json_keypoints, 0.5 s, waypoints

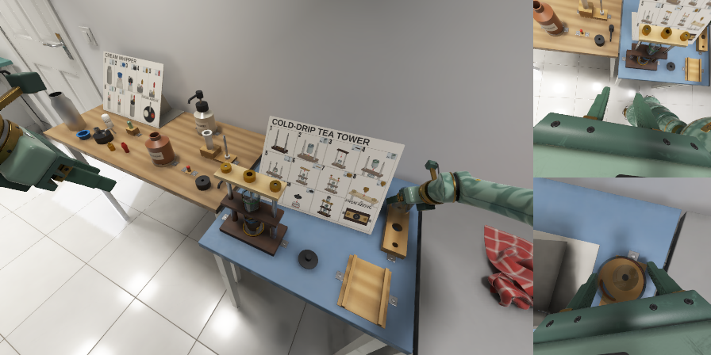R 575 -501 60, 50 0 -87, -1 -100 0, 84. L 412 262 388, 38 -32 -87, -62 -78 1, 42. Base. Head -4 45. Camera 126 -5 662, 70 -5 -71, -7 -100 0
{"right": {"points": [515.6, -501.0, 164.7, 575.3, -449.1, 60.5, 574.7, -553.2, 60.4]}, "left": {"points": [366.2, 300.5, 492.6, 392.7, 238.1, 388.8, 431.3, 286.8, 388.0]}, "base": [0.0, 0.0, 0.000], "head": [-0.067, 0.794]}

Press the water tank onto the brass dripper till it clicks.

{"right": {"points": [515.7, -500.7, 164.5, 576.0, -466.1, 60.6, 575.6, -536.1, 60.6]}, "left": {"points": [366.1, 300.5, 492.6, 392.6, 238.1, 388.8, 431.2, 286.8, 388.0]}, "head": [-0.065, 0.795]}
